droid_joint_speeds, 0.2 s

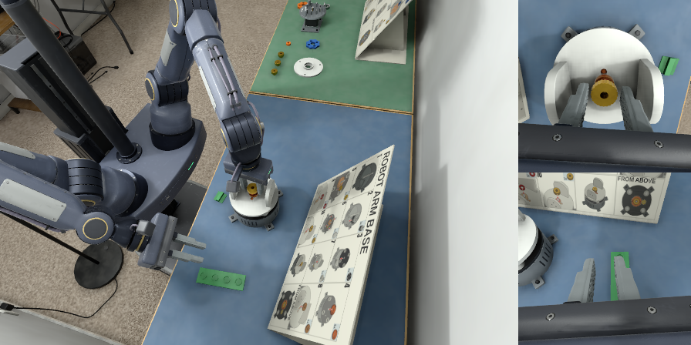R joints -38 -2 -46 134 85 8 60, 445 -218 137, 74 27 -62, 35 -94 0, 22. L joints -26 40 7 83 -22 70 136, 472 -1 114, -1 -1 -100, -100 -7 1, 37. Torso joints 467. Base. Camera 728 -330 813, -31 45 -84, 89 45 -9

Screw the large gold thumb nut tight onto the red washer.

[0.00, 0.00, 0.00, 0.00, 0.00, 0.00, 0.00, 0.80, -0.26, -0.02, -0.38, 0.02, 0.20, -0.09, 1.38, 1.00, 0.000, 0.000, 0.000, 0.00]
